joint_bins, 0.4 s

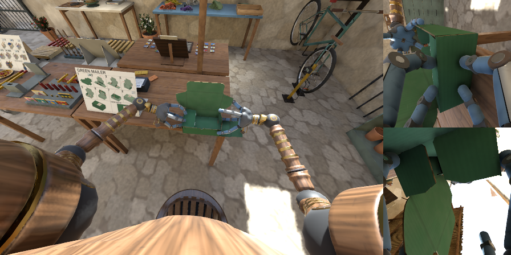R joints 75 36 -85 97 113 -67 -105, 645 -131 910, 18 97 -16, -44 22 87, 195, tips 0 -110 177, 113 0 176, 0 113 177, -114 0 177. L joints 68 53 -95 95 116 -63 -34, 629 123 863, 0 -92 -40, -71 28 -65, 64, tips 0 43 179, 40 1 178, -2 -41 178, -43 1 179. Torso joints 308. Base. Camera 104 8 1541, 56 6 -83, 10 -99 0

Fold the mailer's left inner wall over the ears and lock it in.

128 128 128 128 128 128 128 255 128 129 129 128 128 128 128 128 128 128 128 128 112 167 115 155 88 150 183 87 128 128 128 131 127 128 129 126 128 128 128 128 128 128 128 128
